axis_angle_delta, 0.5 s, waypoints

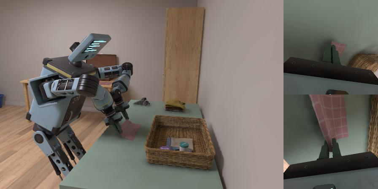R 438 -110 42, 43 5 -90, 90 -1 43, 10. L 424 131 45, 43 5 -90, 89 14 43, 2. Base. Camera 810 -1305 622, -18 95 -25, 98 19 1

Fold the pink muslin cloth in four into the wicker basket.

right position: -1.6 0.0 -1.2; rotation: 0.01 -1.00 -0.02 2.3; gripper: 0.5
left position: -1.8 0.0 -1.7; rotation: -0.74 -0.64 0.21 3.0; gripper: 0.2
base: 0.0 0.0 0.0
